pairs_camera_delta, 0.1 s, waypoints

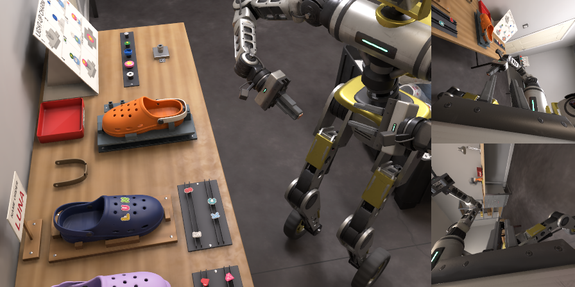R 227 -86 1308, 65 70 -29, -37 62 69, 9. L 319 -64 1037, -60 -31 74, 23 -95 -20, 31. Base. Camera 1830, -1 -71 -71

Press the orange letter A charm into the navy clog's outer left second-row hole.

R: position x=+7 y=-18 z=-147 rotation rx=-10.6 ry=+13.5 rz=-13.4 grip=-3 | L: position x=-35 y=-18 z=+29 rotation rx=+18.1 ry=+2.0 rz=-14.2 | base forward=+0 left=+0 turn_left=+0.0
